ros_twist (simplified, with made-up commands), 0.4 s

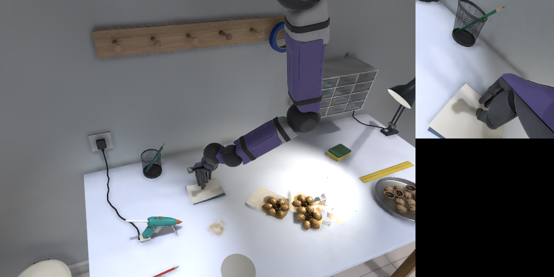R 217 -39 17, -12 17 -98, 59 -78 -21, 9, tips 15 34 122, 21 58 122, 4 58 122, -13 61 119, -28 62 108. Base. Camera 10 738 904, 19 -76 -63, -96 -27 4

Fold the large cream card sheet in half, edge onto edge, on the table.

twist: {linear: {x: -0.002, y: 0.002, z: -0.005}, angular: {x: 0.01, y: -0.01, z: -0.01}}
gripper: {position: 0.014}
thumb: {thumb_x: 0.000, thumb_y: 0.000, thumb_z: 0.000}
index: {index_x: 0.000, index_y: 0.005, index_z: -0.001}
middle: {middle_x: 0.000, middle_y: 0.007, middle_z: 0.003}
ring: {ring_x: 0.000, ring_y: 0.000, ring_z: 0.000}
little: {little_x: 0.000, little_y: 0.000, little_z: 0.000}
cmd_vel: {linear: {x: 0.000, y: 0.000}, angular: {z: 0.000}}
